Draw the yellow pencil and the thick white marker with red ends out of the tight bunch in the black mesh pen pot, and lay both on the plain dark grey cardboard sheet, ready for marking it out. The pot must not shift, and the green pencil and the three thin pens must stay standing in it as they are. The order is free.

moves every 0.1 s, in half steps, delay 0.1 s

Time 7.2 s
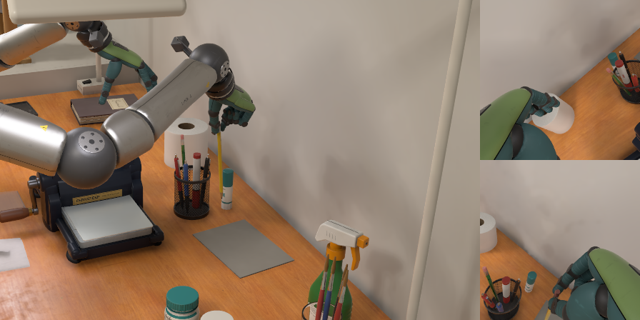C526 R500662627480596521571499570000t515538624i516557625m506544569r490541561l478540555e450634527 L447667676499600500407499463096t515512623i521394624m504394625r487393622l472396602e352657693

R525550451473502476500e501498476
R525550453475500476500
R525548453477500479500
R519542460480502483500t501504499m500500499
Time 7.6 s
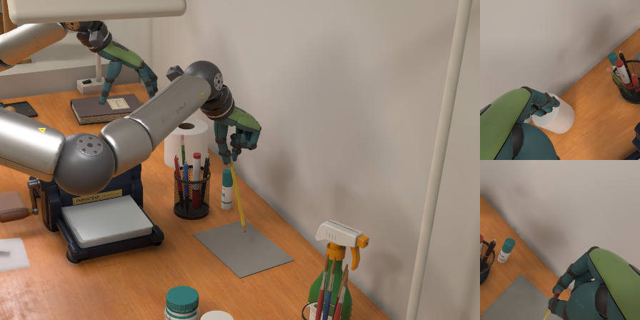C526 R506673615499600502572500570000t515538624i516557625m506544569r490541561l478540555e450634522 L447667676499600500407499463096t515512623i521394624m504394625r487393622l472396602e352657693

R514530470484502486500
R508518483489500490500
hold
hold
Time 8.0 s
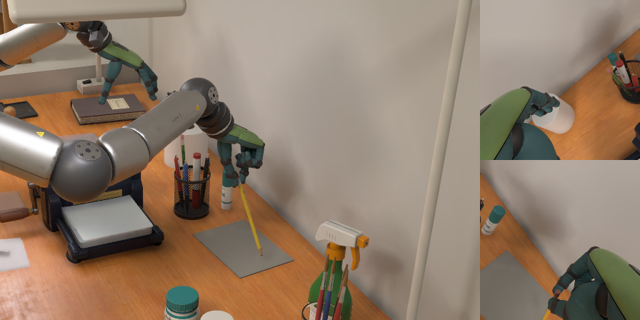C526 R510680608509599490572500569000t515538624i516557625m506544568r490541561l478540555e449635520 L447667676499600500407499463096t515512623i521394624m504394625r487393622l472396602e352657693

hold
hold
R502520498
R502542498
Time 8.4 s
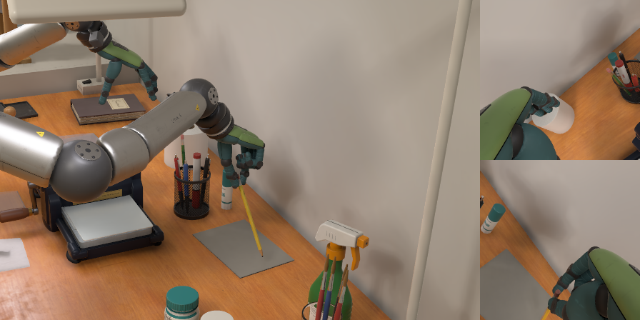C526 R511681608510599490572500569000t515538625i516557625m506544568r490541561l478540555e449635520 L447667676499600500407499463096t515512623i521394624m504394625r487393622l472396602e352657693

R488552511
R474552527
R465554538
R465558538e488524527
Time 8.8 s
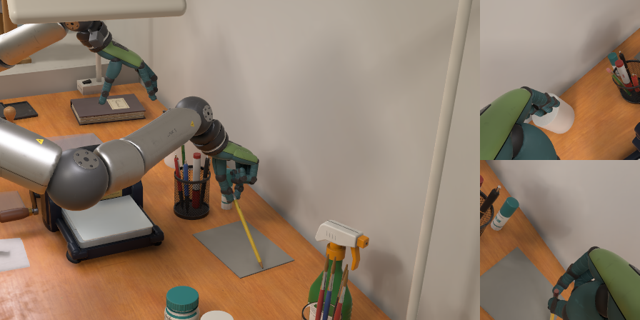C526 R507692612509599490572500569000t515538625i516557625m506544568r490541561l478540555e447640522 L447667676499600500407499463096t515512623i521394624m504394625r487393622l472396602e352657693

R469558534e489522525
R472562530
R477566523
R481568518
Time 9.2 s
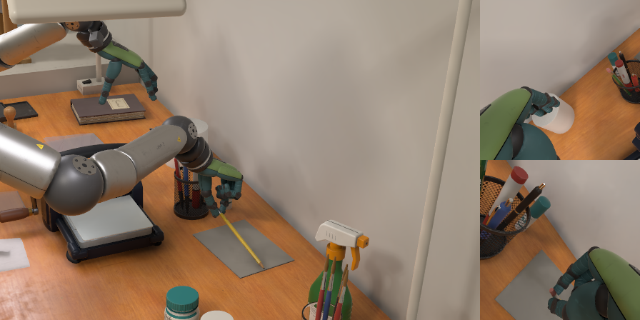C526 R500705619509599490572500569000t515538625i516557625m506544568r490541561l478540555e444646528 L447667676499600500407499463096t515512623i521394624m504394625r487393622l472396602e352657693

R490554513
R493542507
R496530503
R498524502
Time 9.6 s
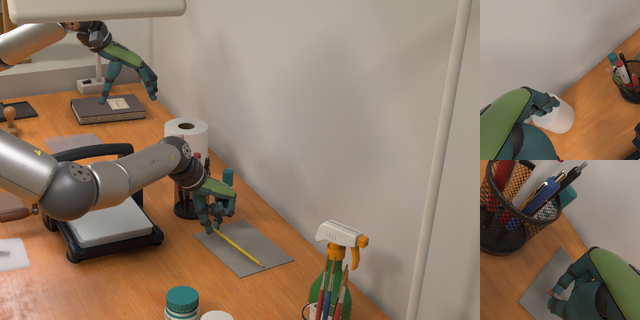C526 R498717621509599490572500569000t515538625i516557625m506544568r490541561l478540555e441651533 L447667676499600500407499463096t515512623i521394624m504394625r487393622l472396602e352657693

R500512502
hold
hold
R500502500t501502499i500498499
R500504500t500499500i500499500
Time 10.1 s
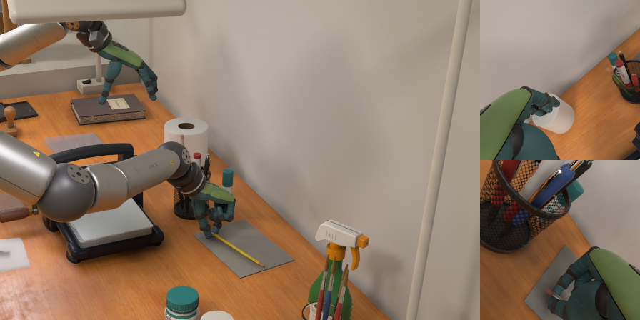C526 R498719622509599490572500569000t515538625i516557625m506544568r490541561l478540555e440652534 L447667676499600500407499463096t515512623i521394624m504394625r487393622l472396602e352657693

Ri500501500
Rt500498500i500502500
Rt500498500i500503500
Rt500497500i499504500
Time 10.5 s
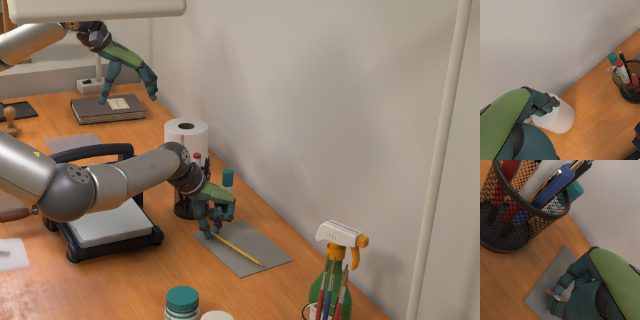C526 R498719622509599490572500569000t515537624i516557625m506544568r490541561l478540555e440652534 L447667676499600500407499463096t515512623i521394624m504394625r487393622l472396602e352657693

Rt500489500i499511500m500500502r500500502l500500502
Rt500485500i499515500l500499502
Rt500485500i499514500m500500502l500499503
Rt500489500i499510501m500500502r500500502
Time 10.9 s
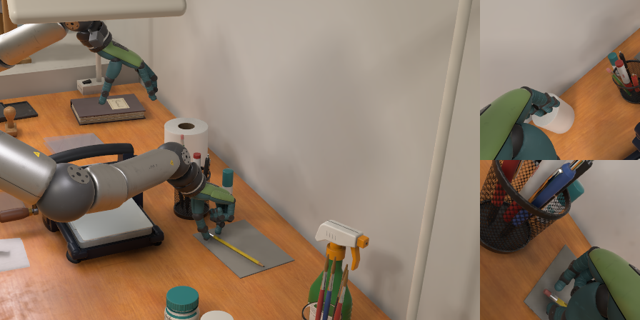C526 R498719622509599490572500569012t515528624i516567625m506544570r491541563l478540557e440652534 L447667676499600500407499463096t515512623i521394624m504394625r487393622l472396602e352657693

R500500500t500497500i499504501m500500504r500499503l501500502
R500490498t500503500i500498500
R500478500t500505500i500496500
R502456502504498503500t500504500i500495500m500500501
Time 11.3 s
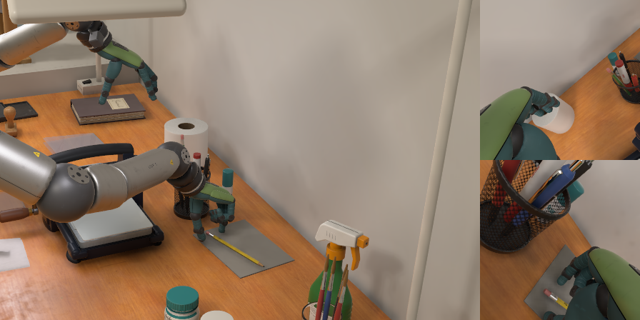C526 R498718621509599490572500569023t515521624i515574625m506544573r491540566l479539559e440652533 L447667676499600500407499463096t515512623i521394624m504394625r487393622l472396602e352657693

R503438506505492507500t500501500i500499500e520470485
R504420517510486513500t500504500i500497500m500500498r499501498l500500499
R504408531515482520500t500499500i500499500m499500500r499500500l499500500
R506408543517480522500t500503499i500496499m500500499r500500499l500500499
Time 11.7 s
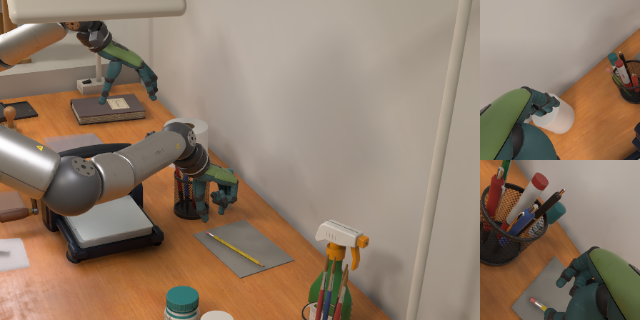C526 R498705624505600495568501573017t515524624i515570625m506544574r490540565l479539559e443647531 L447667676499600500407499463096t515512623i521394624m504394625r487393622l472396602e352657693

R507414553517478522500t500499500i500499500m500500501r500500501l500500501
R506424563517478521500m500500501
R507434568517480521500t500499501i500501501
R506452557514486516500
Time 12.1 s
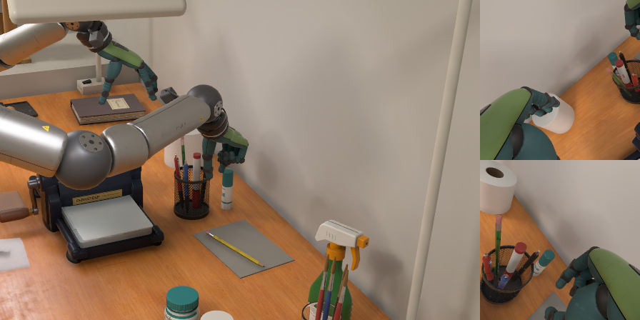C526 R498686635488599507555501583016t515525624i515568625m506544574r490540566l478539560e446638540 L447667676499600500407499463096t515512623i521394624m504394625r487393622l472396602e352657693

R504466543509490511500
R501482522505494507500
hold
hold
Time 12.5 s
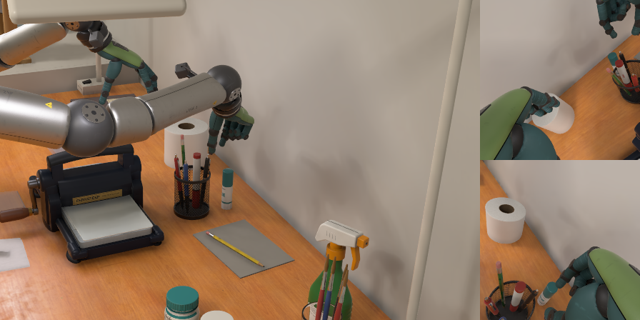C526 R498678645477597512548500588017t515525625i515569626m506543574r490540566l478539560e445632553 L447667676499600500407499463096t515512623i521394624m504394625r487393622l472396602e352657693

R487504510
R469508524
R453514534
R451520536
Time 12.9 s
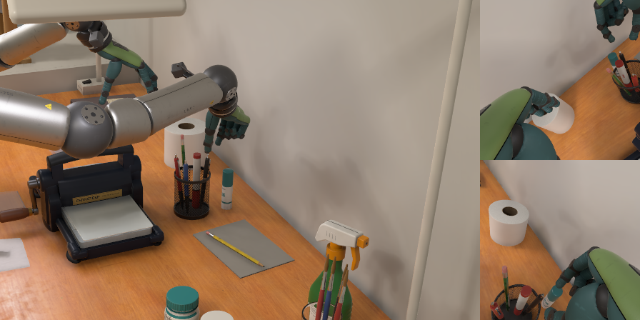C526 R495679648477597513548500588017t515525625i515569626m506543574r490540566l478539560e444634553 L447667676499600500407499463096t515512623i521394624m504394625r487393622l472396602e352657693

R466532526
R484540512
R496538501
R500530500
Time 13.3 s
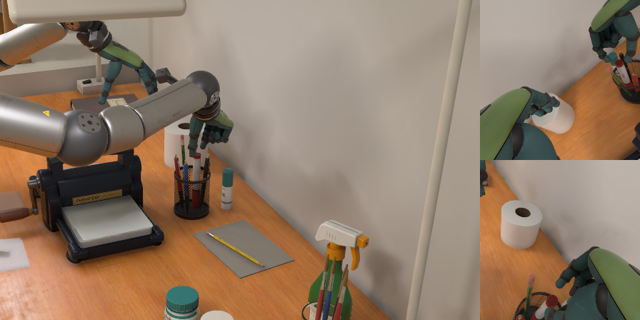C526 R488685653477597513548500588017t515525625i515569626m506543574r490540566l478539560e442638554 L447667676499600500407499463096t515512623i521394624m504394625r487393622l472396602e352657693

R500518500
Re502496498
hold
hold
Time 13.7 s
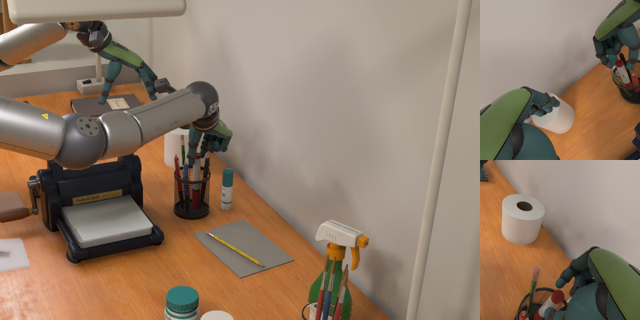C526 R488690653477597513548500588017t515525625i515569626m506543574r490540566l478539560e441639555 L447667676499600500407499463096t515512623i521394624m504394625r487393622l472396602e352657693

Rt500504500i500496500
R502500498t500506500i500494500
Rt500506500i500493500
Rt500505500i500493500
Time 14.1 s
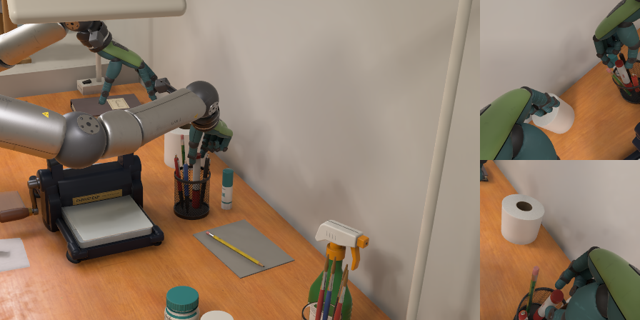C526 R488690653477597513548500588014t515527625i515567626m506543574r490540566l478539560e441639555 L447667676499600500407499463096t515512623i521394624m504394625r487393622l472396602e352657693

Rt500505500i501493500
Rt500505500i501493500
Rt500504498i501495498l501500499
Rt501508497i501491496m500500497r500500497l501500497
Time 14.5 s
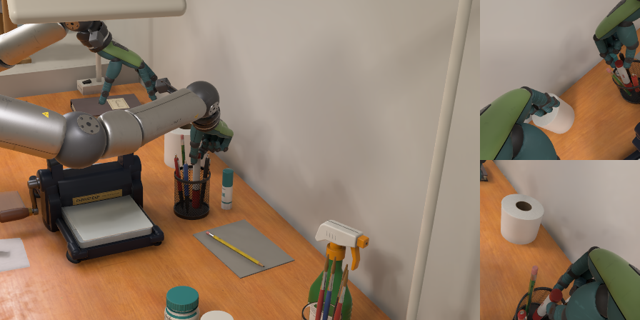C526 R488690653477597513548500588005t515532625i516560627m506544574r490540566l478539560e441639555 L447667676499600500407499463096t515512623i521394624m504394625r487393622l472396602e352657693

Ri501492497
Rt501510498i501491498m500500497r500500497l500500497
R500496500m500500497r500500497l500500498
R500482502m500500497l500500498
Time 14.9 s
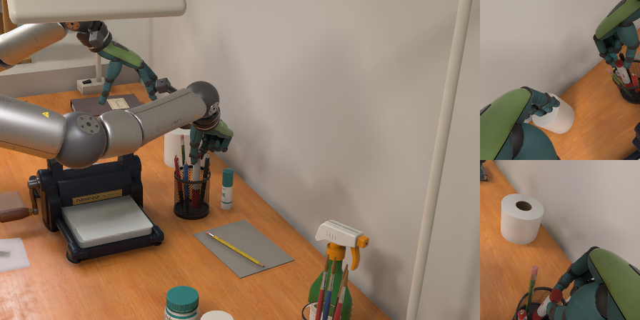C526 R488690653477597513548500588004t515532624i516559626m506544571r490540563l479539557e441639555 L447667676499600500407499463096t515512623i521394624m504394625r487393622l472396602e352657693

R499464504m500500497r500500497l501501498
R501442504
R503422506m500500497r500501498l500501498
R503408508
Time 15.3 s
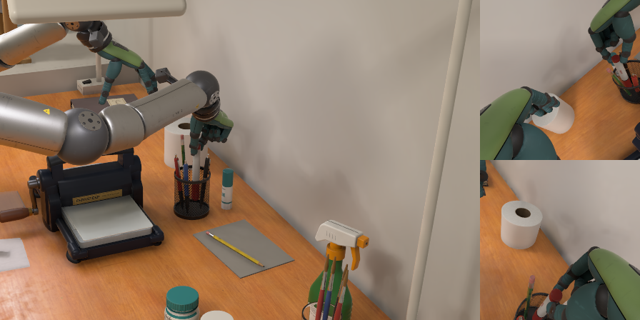C526 R488682654477597513548499588004t515532625i516559626m506544568r490540560l479540554e443636554 L447667676499600500407499463096t515512623i521394624m504394625r487393622l472396602e352657693

R501406508
R503400508m500500498r500501499
R503402504
R513410494498500500500e512444502
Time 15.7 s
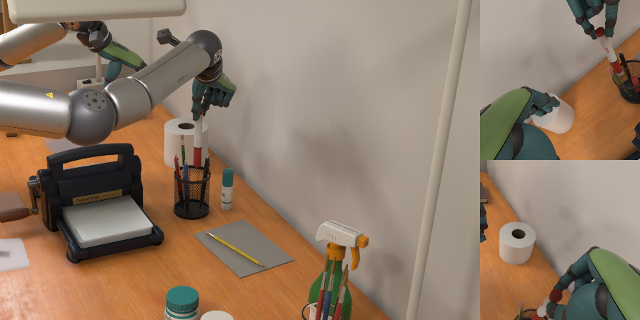C526 R489661655478597513548499588004t515532625i515559626m506544565r490541558l478541553e446627555 L447667676499600500407499463096t515512623i521394624m504394625r487393622l472396602e352657693

R527426477498502498500
R542476455495508493500
R551530438489512488500
R551560432488514486500
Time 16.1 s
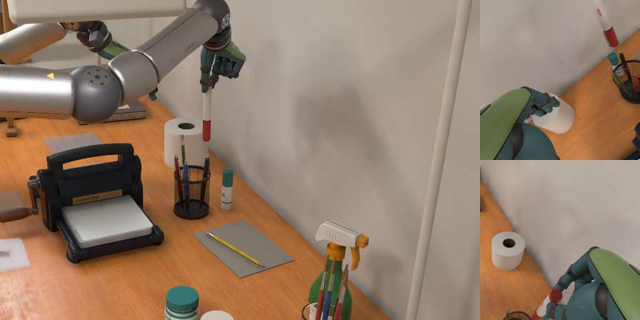C526 R494647650481597511550500586004t515532625i515559626m506544564r490542558l478541553e449618553 L446667676499600500407499463096t515512623i521394624m504394625r487393622l472396602e352657693

R551564434488514484500
R549566434488514484500
R551566434488514486500
R551568434488514484500e503518464
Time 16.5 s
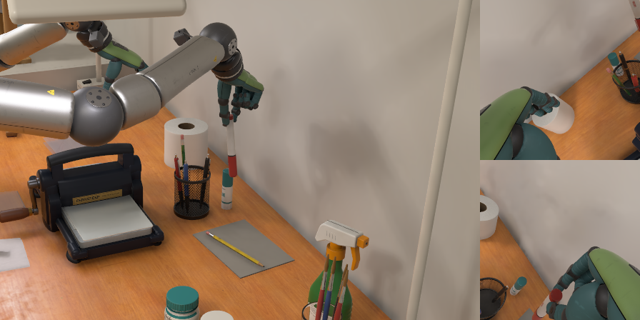C526 R506661635492600504559501580004t515532625i516559626m506544564r490542558l478541553e450624543 L447667676499600500407499463096t515512623i521394624m504394625r487393622l472396602e352657693

R551564436488514484500
R549564434488514486500
R549564436490514487500
R539550451491510489500
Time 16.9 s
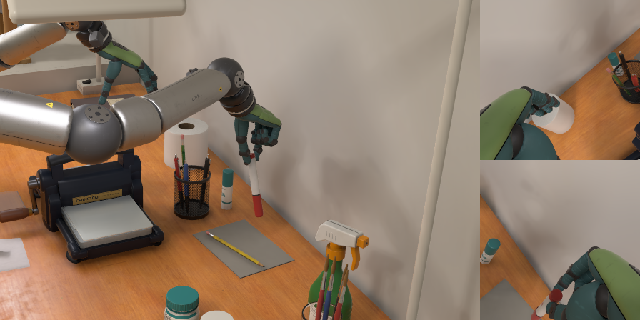C526 R518676621503600495568501573004t515532625i516559626m506544564r490542558l478541553e451628536 L447667676499600500407499463096t515512623i521394624m504394625r487393622l472396602e352657693

R527536465493508491500
R515518482
R505506493498502498500
hold
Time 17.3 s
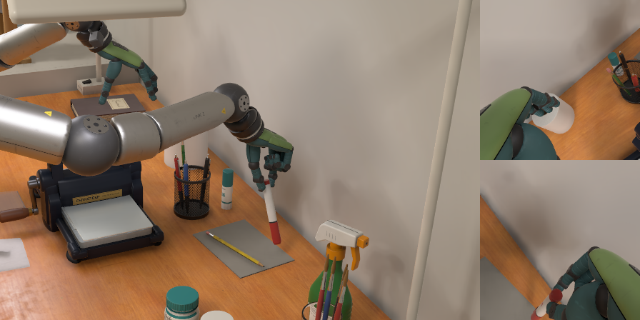C526 R525684613509599490572500569004t515532625i515559626m506544564r490542558l478541553e450631534 L447667676499600500407499463096t515512623i521394624m504394625r487393622l472396602e352657693

hold
R498520502
R493540505
R483548518
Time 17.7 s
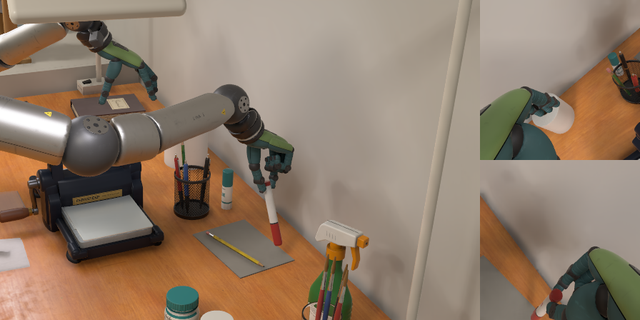C526 R525685613510599490573500569004t515532625i516559626m506544564r490542558l478541553e450632534 L447667676499600500407499463096t515512623i521394624m504394625r487393622l472396602e352657693

R471544532
R462546539
R463550537
R465554538e487520524
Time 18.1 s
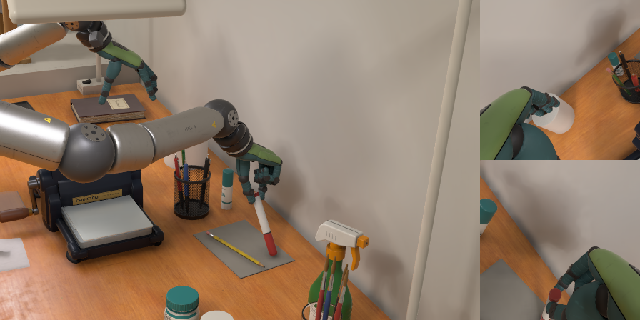C526 R519695619510599490573500569004t515532625i515559626m506544564r490542558l478541553e447637538 L446667676499600500407499463096t515512623i521394624m504394625r487393622l472396602e352657693

R467554536e486518528
R472560529
R477564523
R486552514
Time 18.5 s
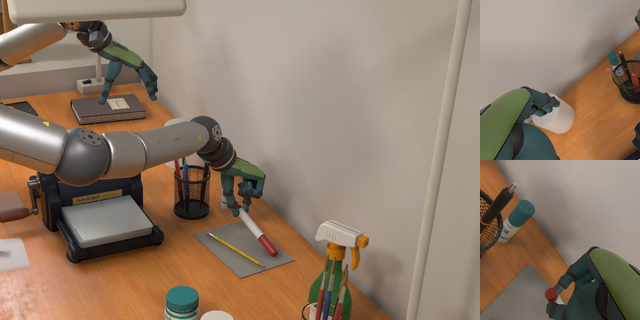C526 R512708626510599490573500569004t515532625i516559626m506544564r490542558l478541553e444642544 L447667676499600500407499463096t515512623i521394624m504394625r487393622l472396602e352657693

R493538509
R495528505
R496522503
hold
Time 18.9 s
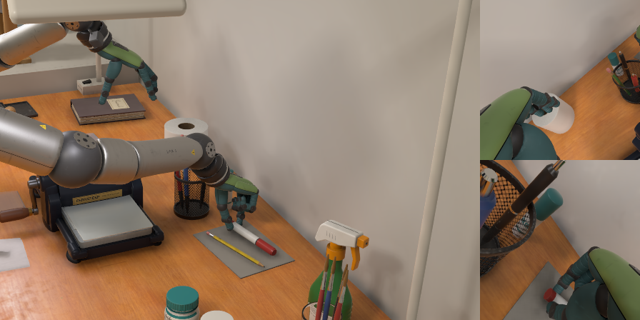C526 R510717628509599490573500569004t515533625i516559626m506544564r490542558l478541553e440645550 L447667676499600500407499463096t515512623i521394624m504394625r487393622l472396602e352657693

R500502500
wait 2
R500504500t501504499i501495499
Rt501500500i500499500
R500504500t500499500i500501500
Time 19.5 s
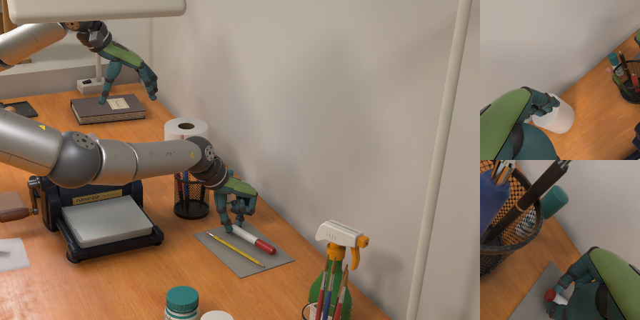C526 R509718629510599490573500569004t515532625i516559626m506544564r490542558l478541553e440646550 L447667676499600500407499463096t515512623i521394624m504394625r487393622l472396602e352657693

Rt500499500i500502500
R500492500t500498500i500502500
R500478500t500498500i499503500
R502456500t500493500i499509499m500499503r500500502l500500502
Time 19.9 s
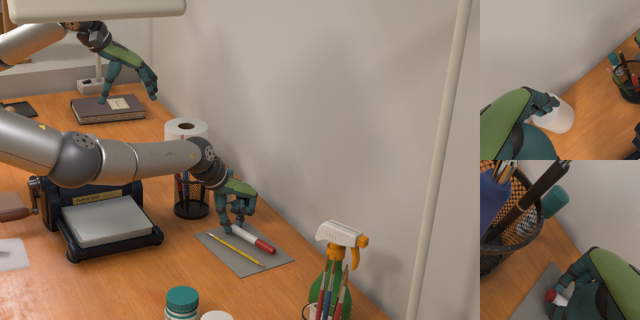C526 R509718629509599490573500569008t515530625i516561627m506544564r490542558l478541553e440646550 L447667676499600500407499463096t515512623i521394624m504394625r487393622l472396602e352657693

R500440500t500491500i499511499m500499505
R498422502t500494499i500508499m500500504r500499506l501498503
R497412504t500498499m500500502l501498503e526464473
R497406506i501500500m500500502r500499505l501499503
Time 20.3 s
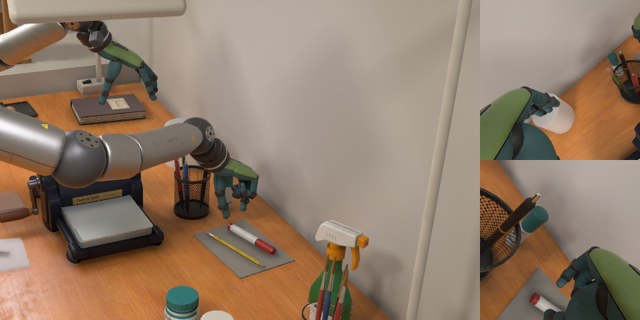C526 R509706629510599490573500569020t515522625i515571626m506543568r490541561l479540555e443642545 L447667676499600500407499463096t515512623i521394624m504394625r487393622l472396602e352657693

R495414505i500499500m500500505r500500502l500500502
R497430504r500500502l500500502
R498452502m500500502
R500474502m500500501l500500501
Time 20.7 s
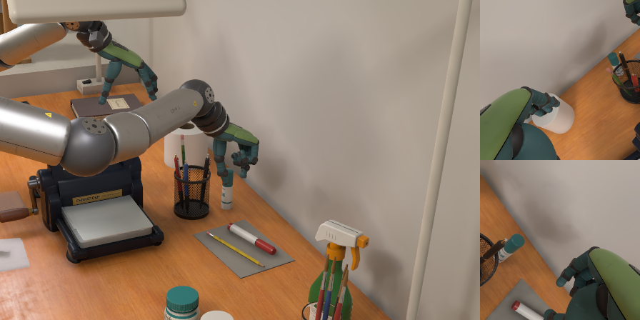C526 R508687630510599490573500569020t515522624i515571625m506543573r490540566l479539558e447635541 L447667676499600500407499463096t515512623i521394624m504394625r487393622l472396602e352657693

hold
hold
hold
hold
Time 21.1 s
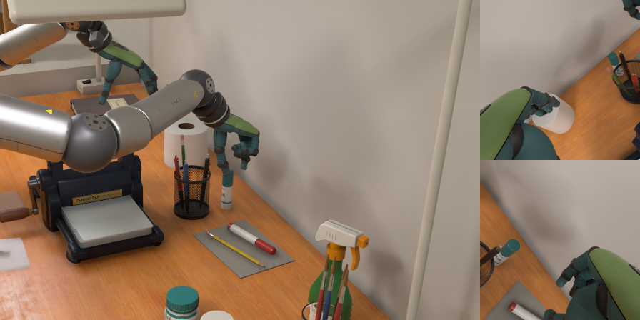C526 R508684630510599490573500569020t515522624i515571625m506543574r490540566l479539559e448633541 L447667676499600500407499463096t515512623i521394624m504394625r487393622l472396602e352657693

hold
hold
hold
hold
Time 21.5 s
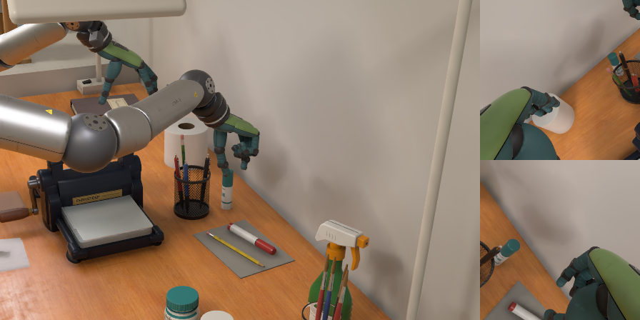C526 R508684630510599490573500569020t515522624i515571625m506543574r490540566l479539559e448633541 L447667676499600500407499463096t515512623i521394624m504394625r487393622l472396602e352657693

hold
hold
hold
hold
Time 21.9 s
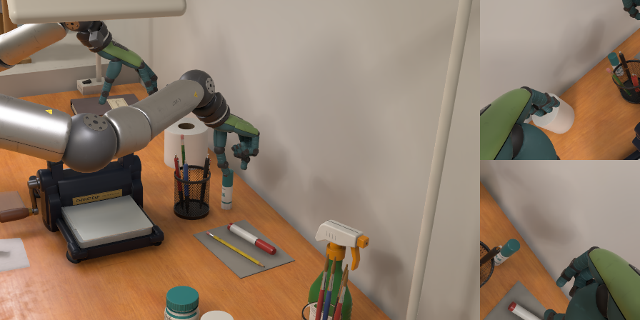C526 R508684630510599490573500569020t515522624i515571625m506543574r490540566l479539559e448633541 L447667676499600500407499463096t515512623i521394624m504394625r487393622l472396602e352657693

done
